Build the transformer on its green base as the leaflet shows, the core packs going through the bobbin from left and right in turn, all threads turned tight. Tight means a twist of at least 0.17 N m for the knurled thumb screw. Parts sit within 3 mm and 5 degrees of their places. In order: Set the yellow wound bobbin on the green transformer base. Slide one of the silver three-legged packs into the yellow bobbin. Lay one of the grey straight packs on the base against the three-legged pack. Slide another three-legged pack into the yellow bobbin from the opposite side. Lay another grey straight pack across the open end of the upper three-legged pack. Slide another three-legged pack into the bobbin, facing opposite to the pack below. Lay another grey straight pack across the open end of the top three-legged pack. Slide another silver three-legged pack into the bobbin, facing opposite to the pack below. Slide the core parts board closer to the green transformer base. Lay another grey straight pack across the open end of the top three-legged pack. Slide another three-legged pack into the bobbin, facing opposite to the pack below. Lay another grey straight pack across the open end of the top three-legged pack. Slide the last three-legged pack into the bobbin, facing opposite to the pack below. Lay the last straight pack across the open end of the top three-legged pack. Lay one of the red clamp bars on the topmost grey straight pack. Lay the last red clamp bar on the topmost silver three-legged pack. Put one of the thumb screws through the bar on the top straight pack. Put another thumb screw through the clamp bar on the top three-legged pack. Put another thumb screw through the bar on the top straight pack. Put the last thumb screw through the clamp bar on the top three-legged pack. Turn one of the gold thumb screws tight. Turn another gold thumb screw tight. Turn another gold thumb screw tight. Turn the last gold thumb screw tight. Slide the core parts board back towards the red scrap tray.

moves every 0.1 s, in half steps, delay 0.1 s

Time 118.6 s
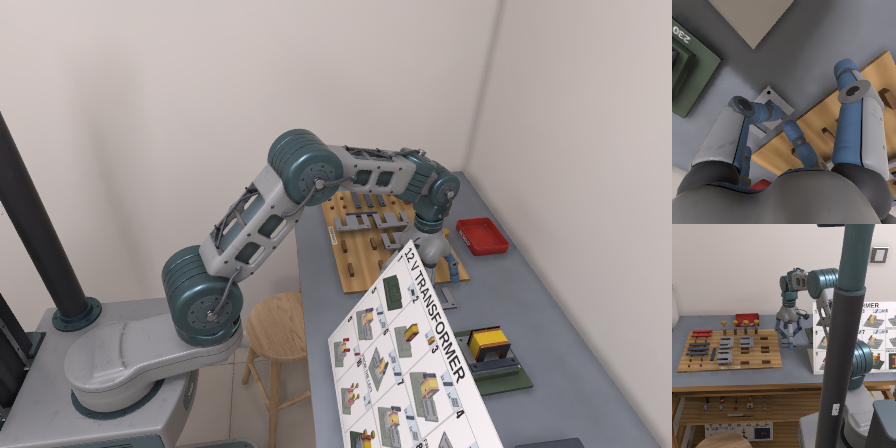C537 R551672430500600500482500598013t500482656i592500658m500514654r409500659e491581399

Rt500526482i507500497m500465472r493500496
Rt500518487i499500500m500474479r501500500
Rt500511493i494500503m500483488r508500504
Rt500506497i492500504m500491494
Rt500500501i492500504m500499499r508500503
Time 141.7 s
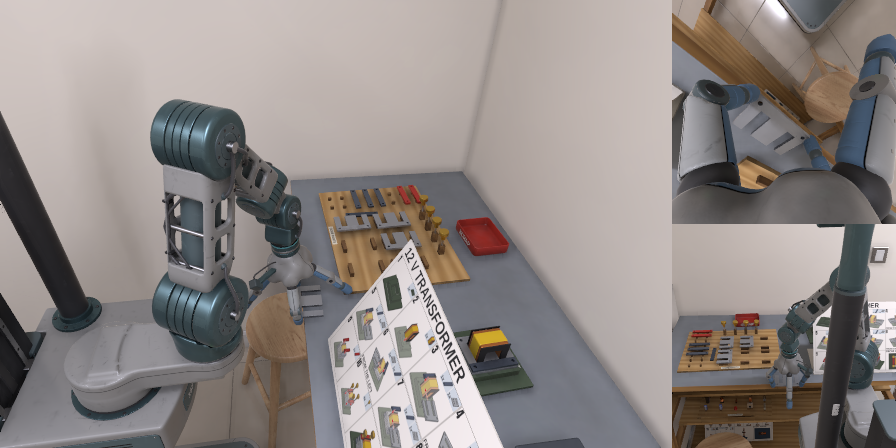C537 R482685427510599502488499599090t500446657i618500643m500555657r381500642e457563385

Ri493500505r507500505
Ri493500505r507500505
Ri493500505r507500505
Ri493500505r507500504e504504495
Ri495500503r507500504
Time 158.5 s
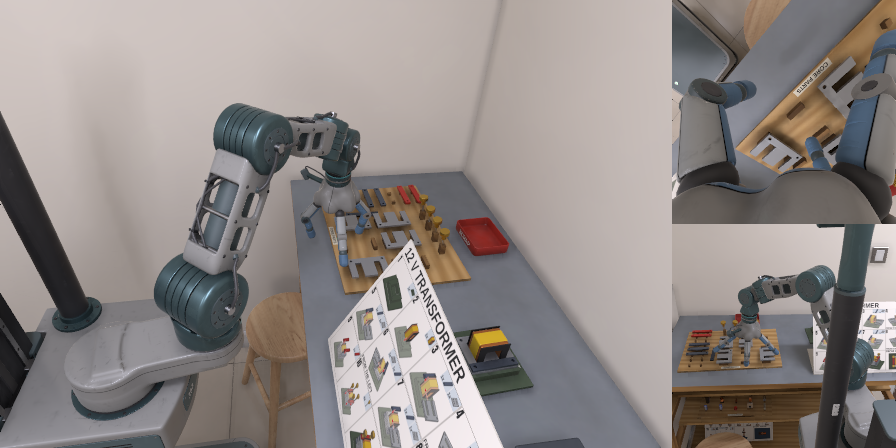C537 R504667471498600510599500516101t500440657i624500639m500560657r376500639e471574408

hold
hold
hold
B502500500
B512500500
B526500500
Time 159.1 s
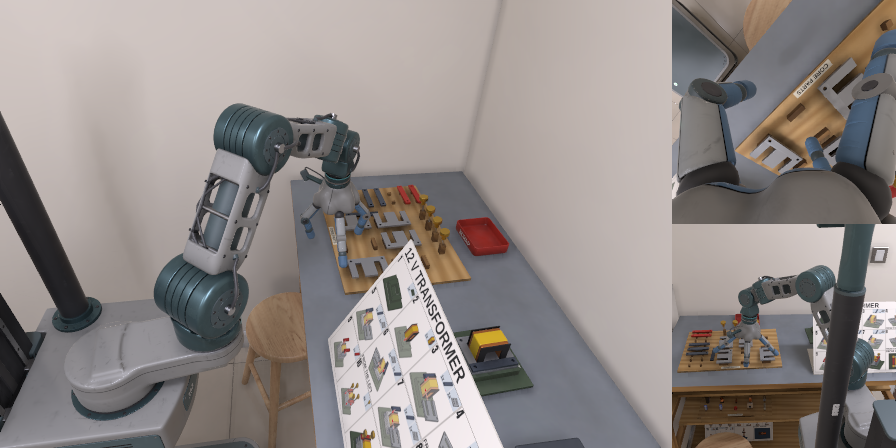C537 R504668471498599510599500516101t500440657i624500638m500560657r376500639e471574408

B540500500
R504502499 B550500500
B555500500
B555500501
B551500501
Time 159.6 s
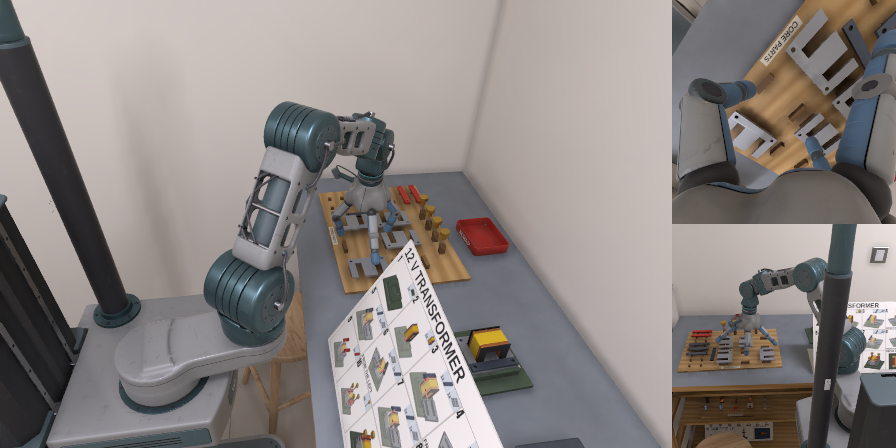C537 R526668474498599510599500516101t500440657i624500638m500560657r376500639e493574411

B543500501
B530500500
B515500500
hold
hold
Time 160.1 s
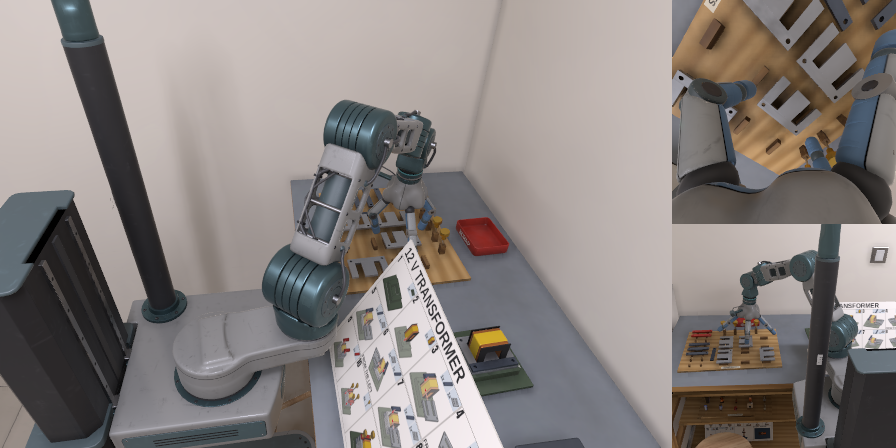C537 R546668478498599510599501516101t500440657i624500638m500560657r376500639e513574414

hold
hold
R504510501
R508522503
R513532507500498500500
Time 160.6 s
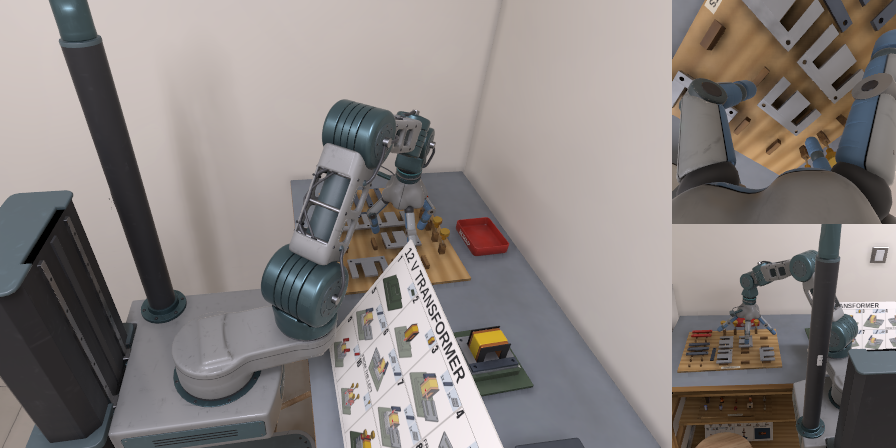C537 R546669478498599510599500517101t500440657i624500638m500560657r376500639e513574415

R514536507
R509532503501498498500
R503526499
R500516500
R500510500
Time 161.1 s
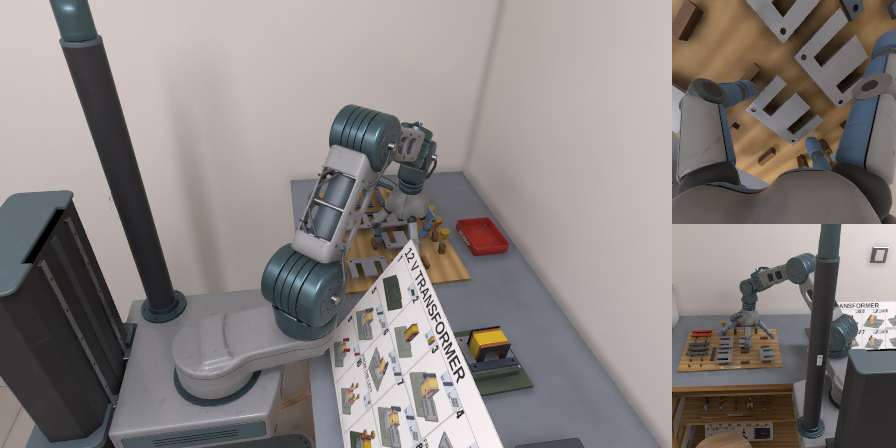C537 R548677479498599510598500518101t500440657i624500638m500560657r376500639e515578418

hold
hold
Rt500499501
hold
hold
hold
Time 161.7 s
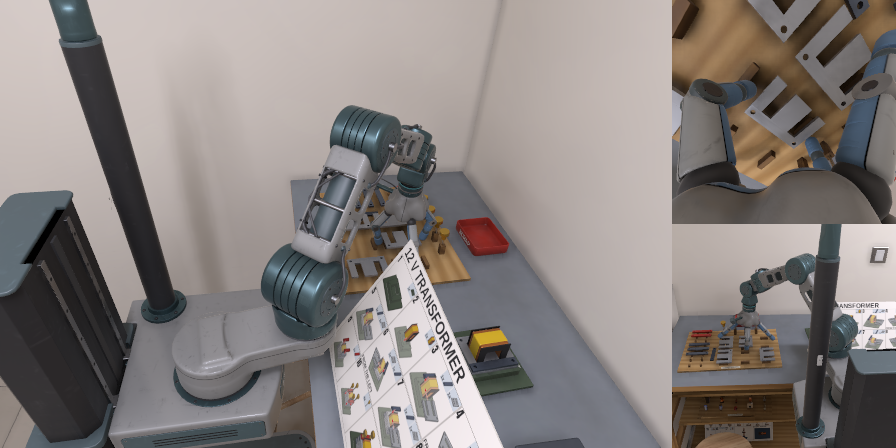C537 R548678479498599510598500518101t500440658i624500638m500560657r376500639e516578419

hold
hold
hold
hold
hold
Rt500499499
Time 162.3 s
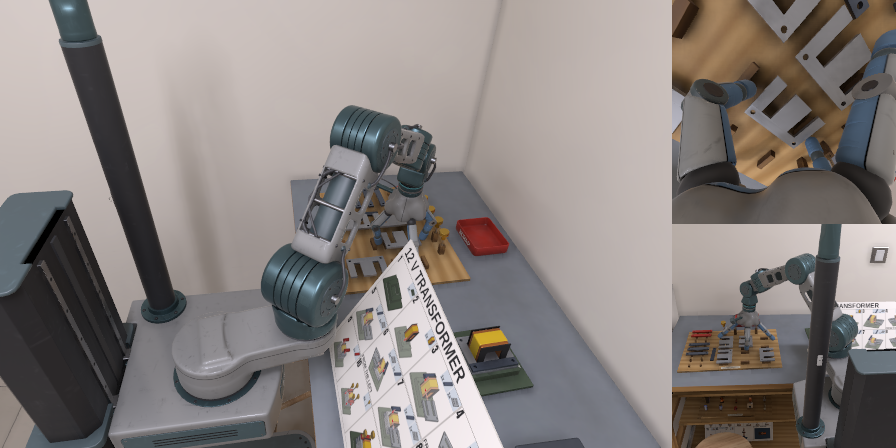C537 R548678479498599510598500518101t500440658i624500638m500560657r376500639e516578419

hold
hold
Rt500501500
R500500500t500501500
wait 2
Rt500505500m500495500
hold
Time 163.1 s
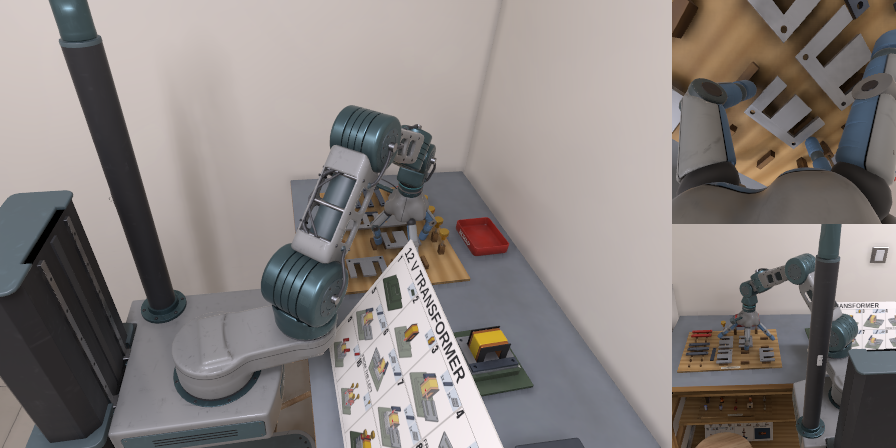C537 R548678479498599510598500518101t500440657i624500638m500560657r376500639e516578419

Rt500505500m500495500
Rt500505500m500501500
Rt500502500m500498500
Rt500504500i498500502m500492499r502500501
Rt500505500i494500505m500488499r506500505
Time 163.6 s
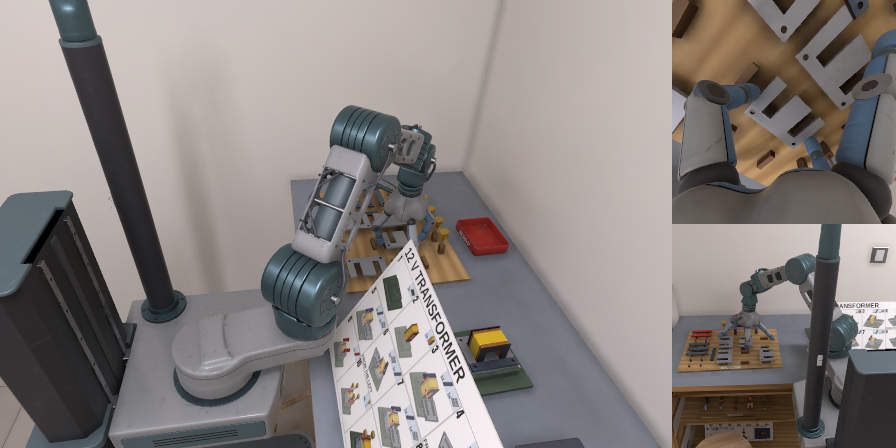C537 R548678479498599510598500518093t500446657i624500639m500558658r377500639e516578419

Ri493500506r507500506
Rt500506499i493500506r507500505
Ri493500505r507500505
R500498500i493500505r507500505
R500492500i493500505r507500505
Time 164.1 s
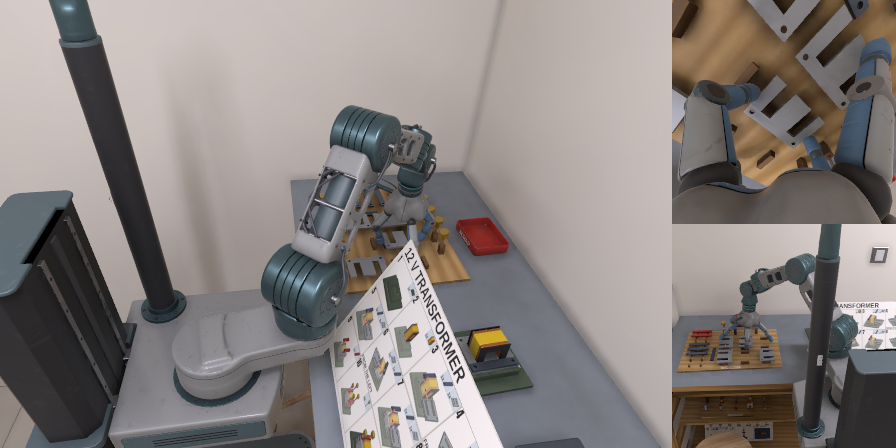C537 R548678479498599510598500518092t500446657i615500646m500556657r386500646e516578419

R500482500i493500505r507500505
R500464500i493500504r507500504
R501448492t500506500i497500502m500492499r507500504
R506430477t500498501i515500488m500502501r484500488
R514424454i518500487
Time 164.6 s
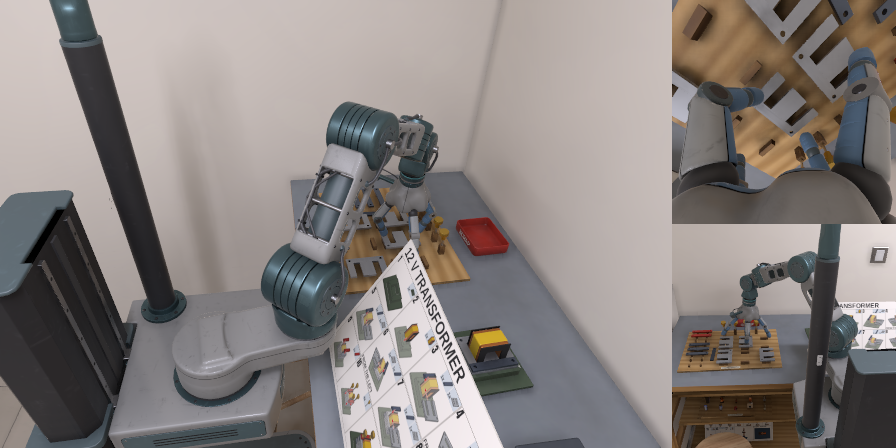C537 R548669478499599511598500518074t500453656i606500652m500546657r395500652e514576416

R515448457
R508480477i507500494r492500493
R501498496r497500497
Ri501500499
hold
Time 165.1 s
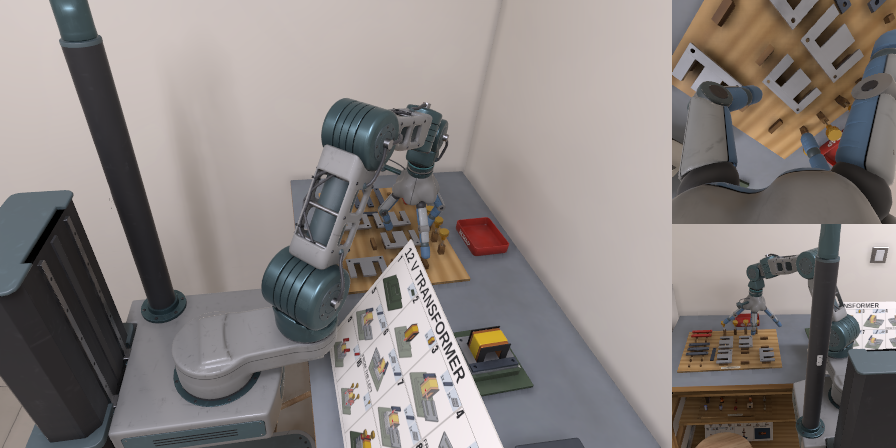C537 R550660471498599510598500518082t500449657i624500639m500550658r376500638e513571408

R500496500t500491500m500510500
R499486502
R497482508
R494488517t500497500
R490506528
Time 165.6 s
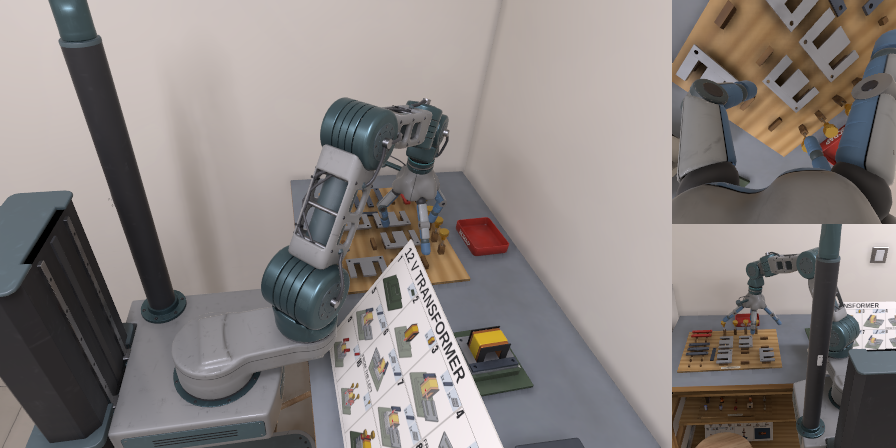C537 R550658472498599511598500518099t500441657i624500638m500559658r376500638e512571408

R489530532
R491544526
R494542517
R497530508
R499520502
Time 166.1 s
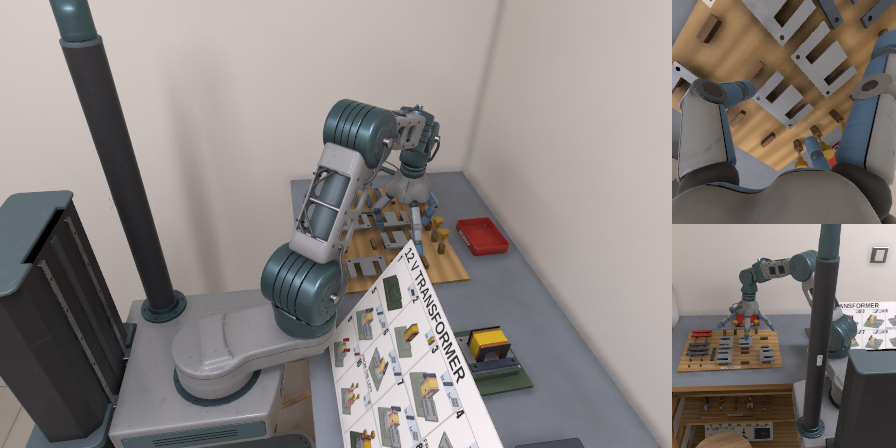C537 R548666479498599510598500518100t500440657i624500638m500559658r376500638e513574415

R500510500
R500506500
hold
hold
hold
R500512500
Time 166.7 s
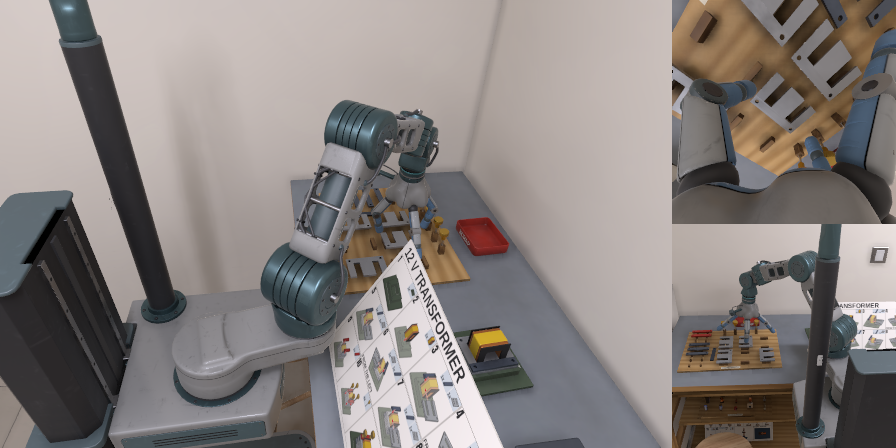C537 R548668479498599510598500518100t500440657i624500638m500559658r376500638e513575416

R501524498
R501534498499502502500
R501538498
R500534500
R500526500
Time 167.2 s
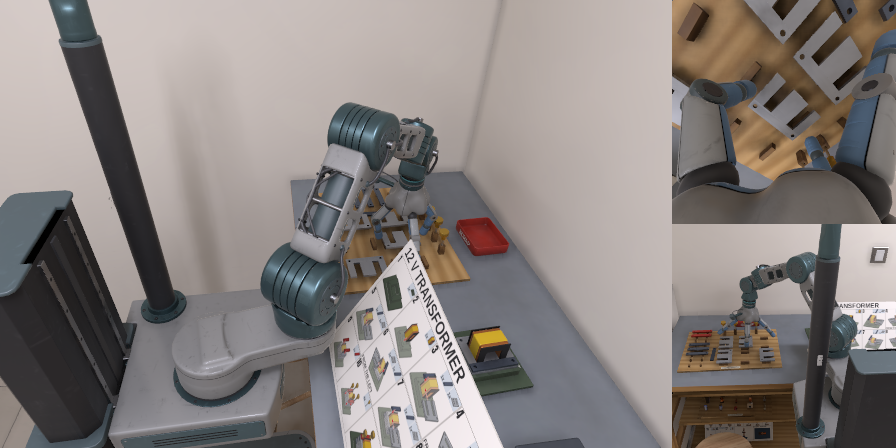C537 R548675479498599510599501517100t500440657i624500638m500559658r376500638e515577418

R500516500
R500510500
R500504500
hold
hold
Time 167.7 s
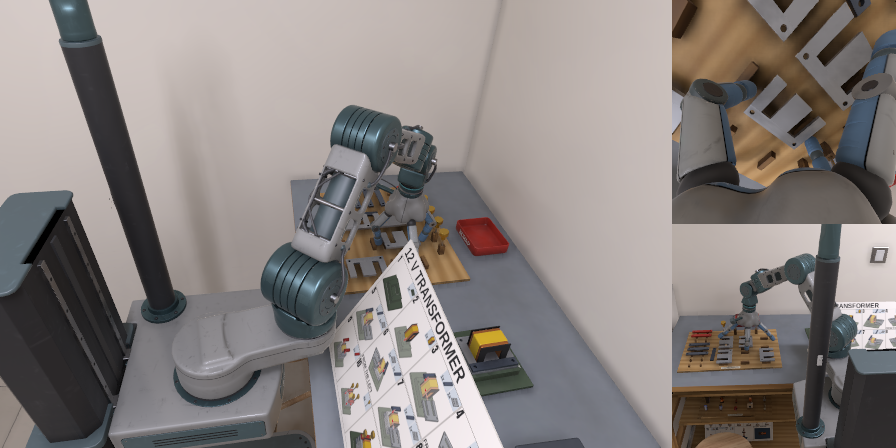C537 R548679479498599510599501517100t500441657i624500638m500559658r376500638e516578419

Rt500499500
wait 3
Rt500499500
hold
hold
Rt500499500
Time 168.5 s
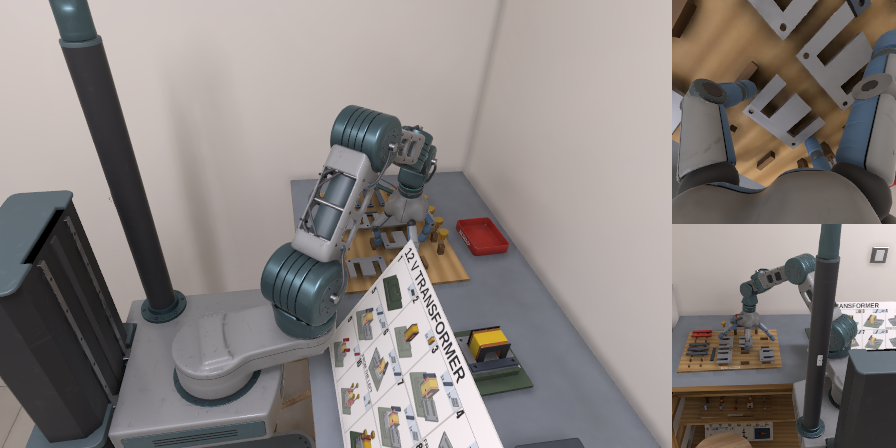C537 R548679479498599510599501517100t500440657i624500638m500559658r376500638e516578419

hold
hold
hold
hold
hold
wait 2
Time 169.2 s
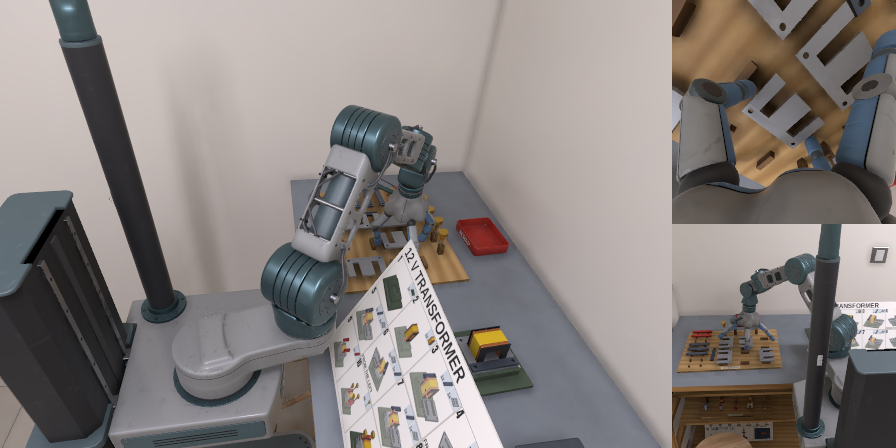C537 R548679479498599510599501517101t500440657i624500638m500559658r376500638e516578419

hold
Rt500505500m500495500
hold
Rt500505500
Rt500499500m500495500
Rt500502500m500496500r500500501
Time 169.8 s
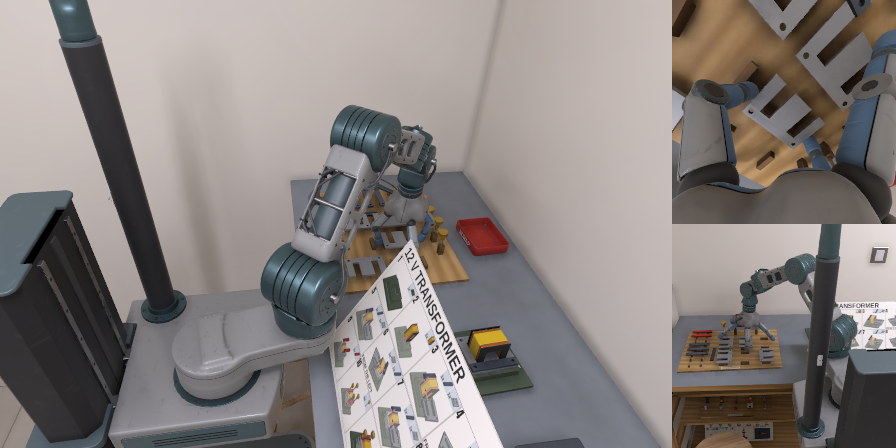C537 R548679479498599510599501517094t500443657i624500638m500556658r376500638e516578419

Rt500506500i497500502m500491499r503500503
Rt500508499i493500506r507500506
Rm500491498
Rt500507499i493500505r507500505
Ri493500505m500490499r507500505
R500498500i493500505m500490499r507500505
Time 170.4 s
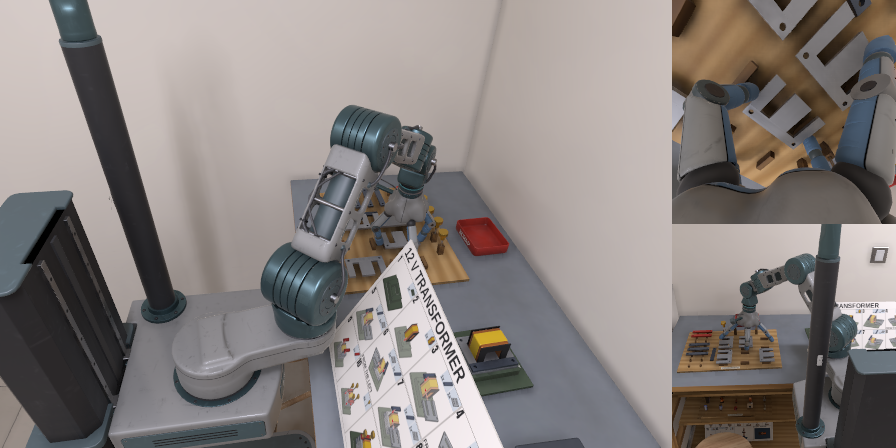C537 R548679479498599510599501517092t500445657i617500644m500555657r383500644e516578419

R500494500i493500505r507500505
R500484500i493500505r507500505
R500464500i493500504r507500504
R502448494i493500504r507500504
R507430481r507500504
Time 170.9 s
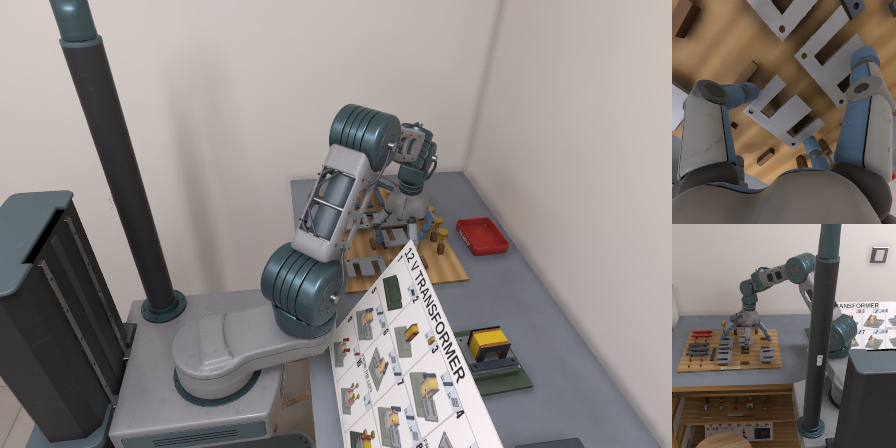C537 R548676479498599510599501517092t500445657i607500651m500555657r392500650e515577418

R512422460i495500503r506500503
R523422430
R531432405500498500500
R538444386
R541456379
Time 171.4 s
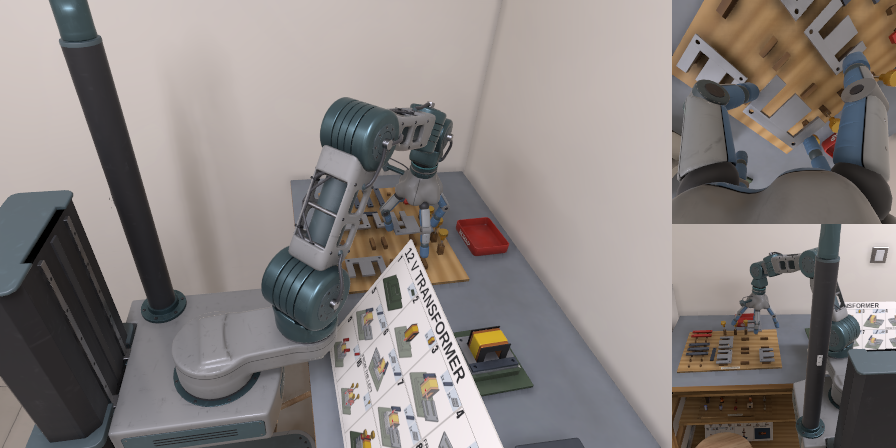C537 R553657465498599511598500517092t500445657i600500655m500555657r400500655e512569404

R540468374
R543478373
R543484371499498502500
R543490371
R543498371e505498432
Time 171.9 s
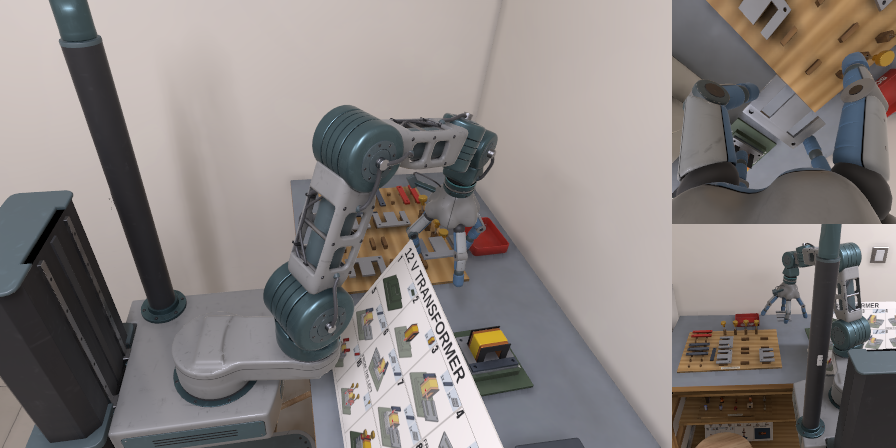C537 R564649432498599511598500518092t500445657i600500655m500555657r401500655e510565382

R542504370
R543510371498500499500
R542516375
R541526377
R540536381500500500500
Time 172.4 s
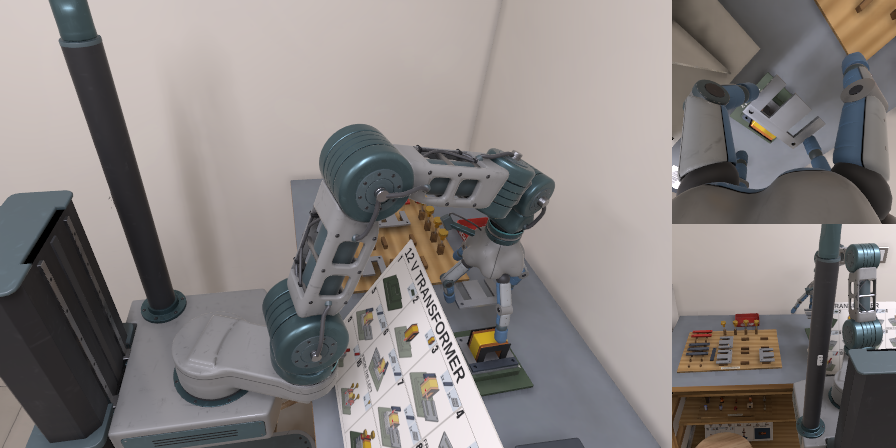C537 R575651398498599511598500519092t500445657i600500655m500555657r401500655e512565366

R534546398
R526550420
R519550447
R511544470498498499500
R505532487
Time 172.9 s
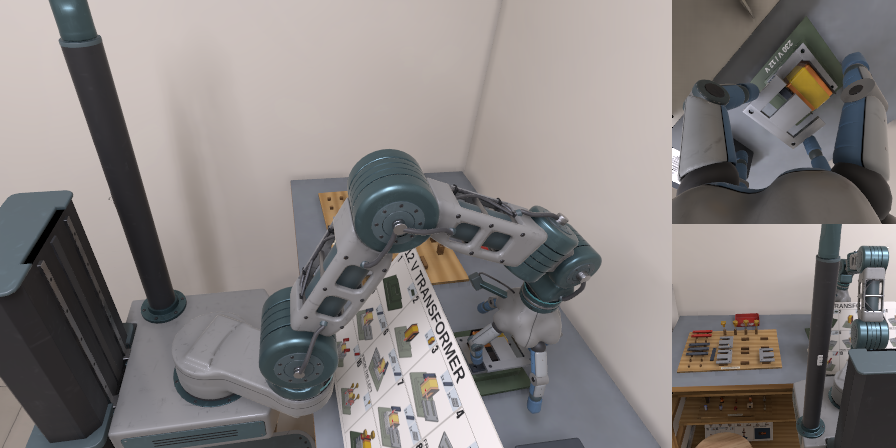C537 R583663374497599511598500519092t500445657i600500655m500555657r401500655e520569357

R501518496
R498510499
R500504500
R500500500
hold
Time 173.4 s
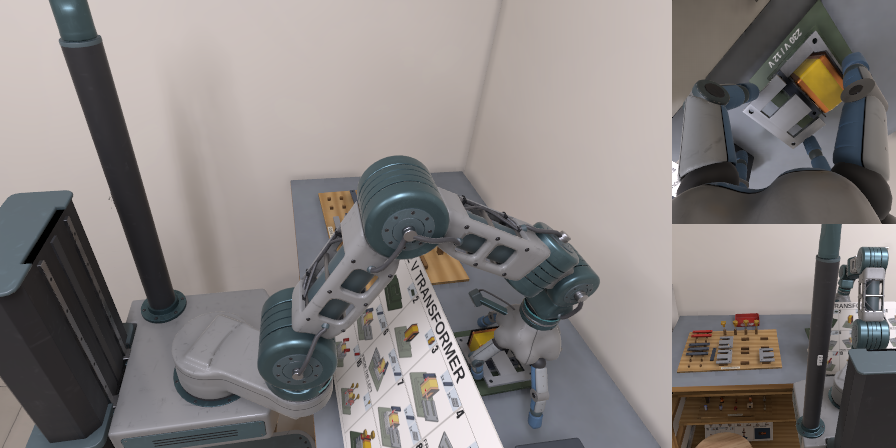C537 R584669372497599510598501520092t500445657i600500655m500555657r401500655e522570357

hold
R500500500
R499504502498502499500t500505500i501500499m500491499r498500499
R499508504496502499500i503500498m500492499r496500499
R501508504496502499500t500504500i504500498r495500498
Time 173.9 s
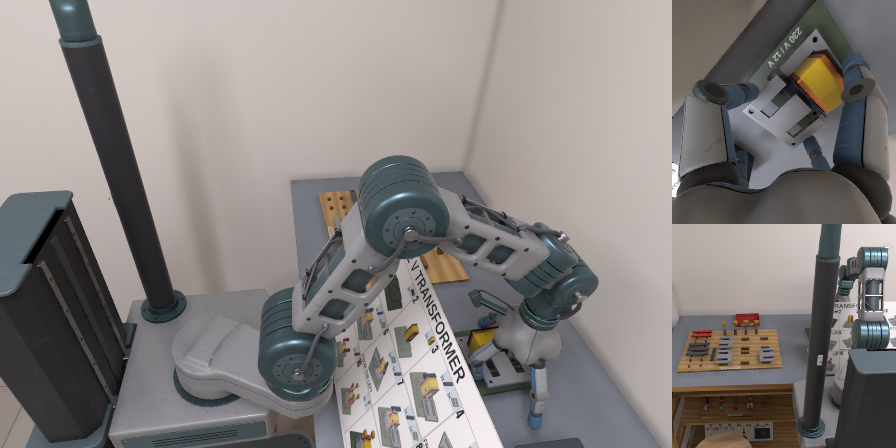C537 R584669372498600510598500519092t500444657i600500655m500555657r400500654e522570357

R501508504i505500497m500493499r495500498
R499508504i505500497r496500498
R499506504r496500498
R499502504i503500498r497500498
R499500504i502500499r496500497
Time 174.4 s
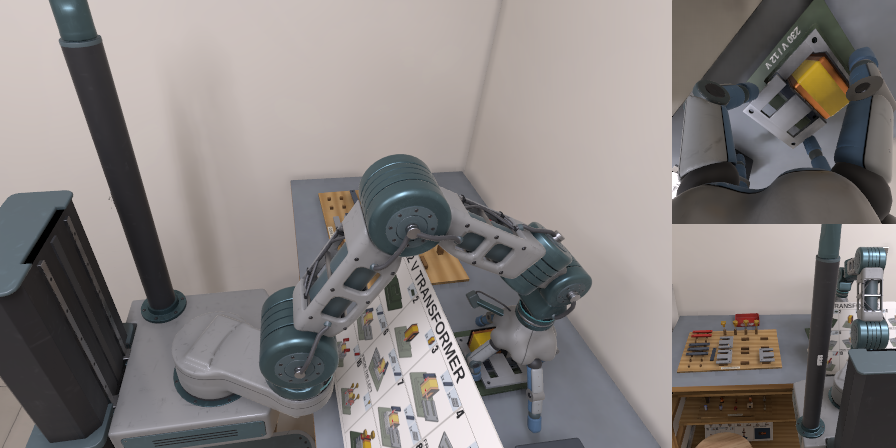C537 R584672373498600508598500519092t500444658i607500651m500555657r393500651e523570358

R499500504i502500499m500494500r496500497
R498500506r498500498
R499500508i501500499
R499498510m500493499r501500500
R498500512
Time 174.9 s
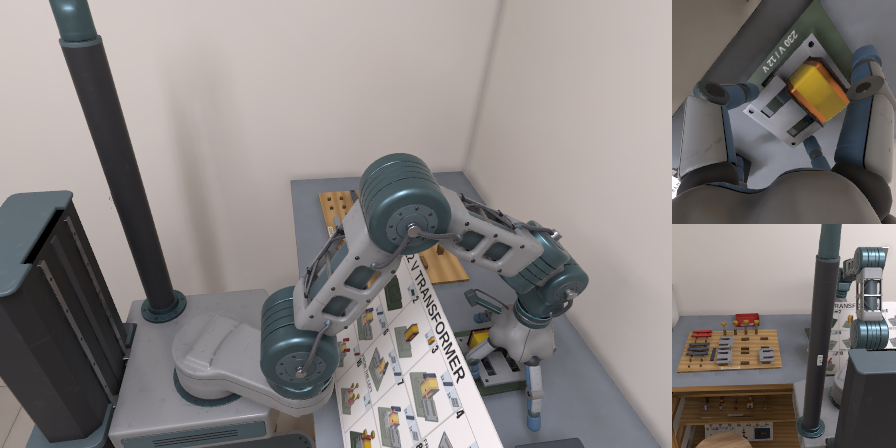C537 R583672375498600508598500519092t500444658i609500650m500556658r390500649e523570359

R498502512
R498502512
R499502510
R496502511
R496502511
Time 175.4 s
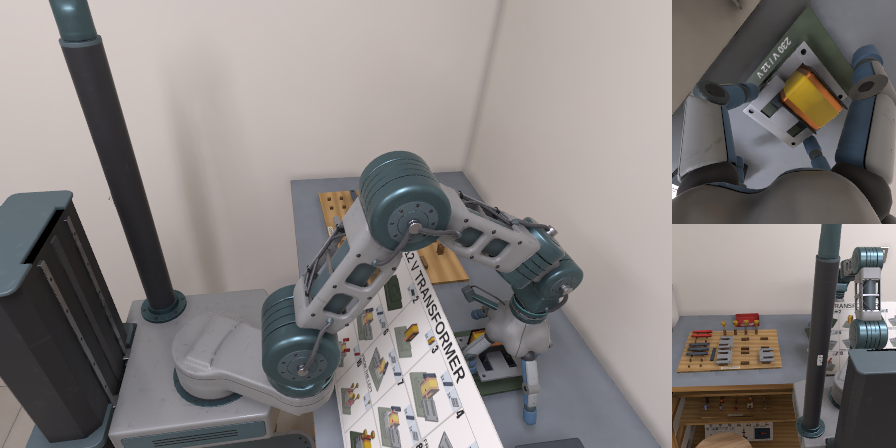C537 R583673378498600508598500519092t500444658i609500649m500555658r391500649e523570360

R498502512
R499502510
R499504510
R497504509
R498502512
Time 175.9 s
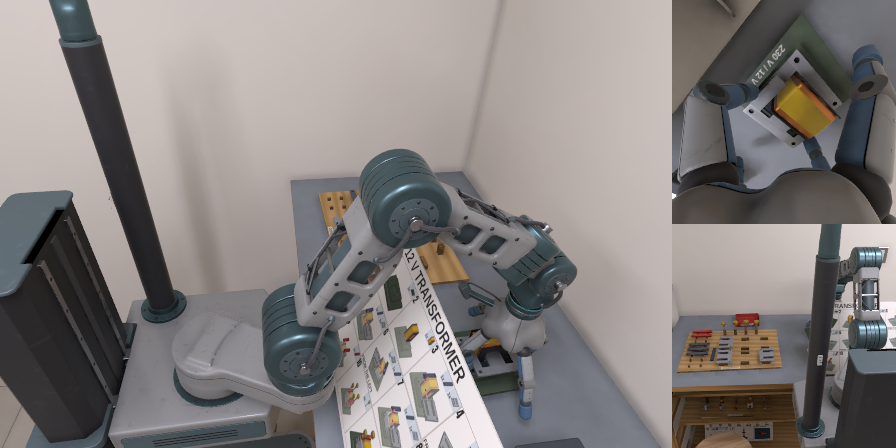C537 R582674381498600508598500519092t500444658i609500649m500555658r391500649e524570362

R498502512
R498502512
R499502510
R499500510
R497500509
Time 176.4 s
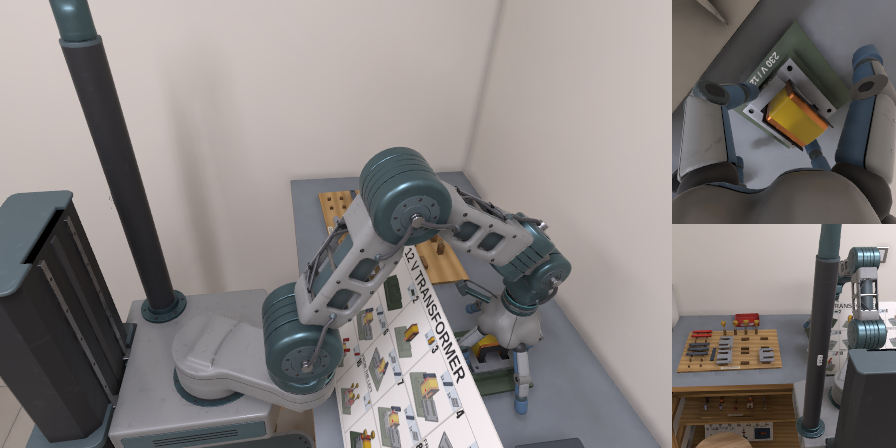C537 R582675384498600508598500519092t500444658i609500649m500555658r391500649e524571364

R497500508
R499500504
R499500502
hold
hold
hold
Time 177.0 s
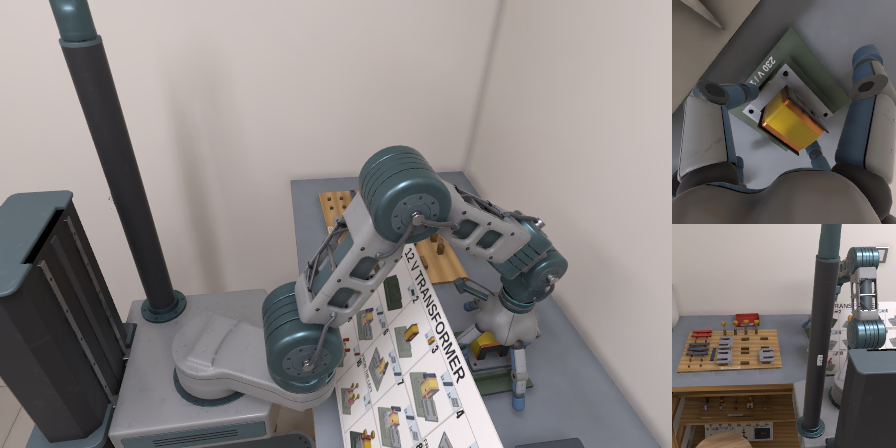C537 R581675385498600508598500519093t500444658i609500649m500556658r391500649e524571365

R500500500t500502500m500497500
Rt500499500m500499500
Rt500498500m500502500
Rt500496500m500504500
hold
Ri502500499r498500499
Ri508500495r492500495
Ri510500493r491500494
Ri511500492r490500493
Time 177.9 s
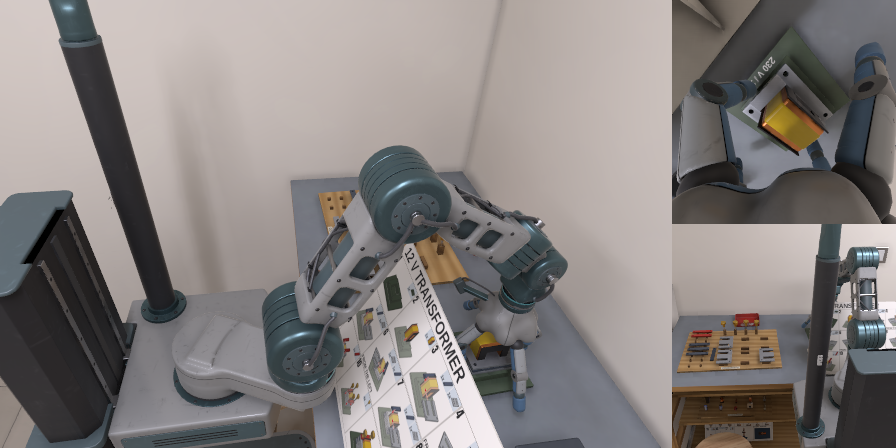C537 R581675385498600508598500519100t500440658i613500647m500559658r386500646e524571365

Ri508500493r492500494
R500496500r494500495
R500490500i503500497
R500476500r498500498
R500458500
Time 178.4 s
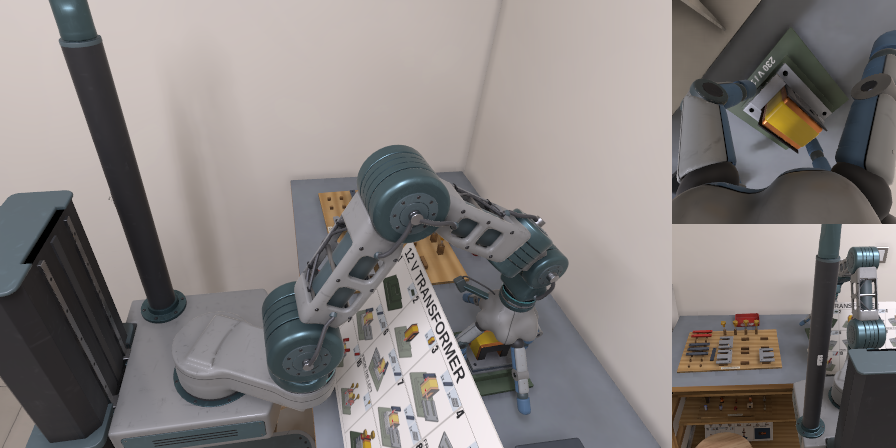C537 R581674385498600508598500519101t500440658i623500639m500560658r377500639e524570364

R499446504
R496444511500496500500
R487452531500490500500
R477464558498482499500
R464476583498474499500
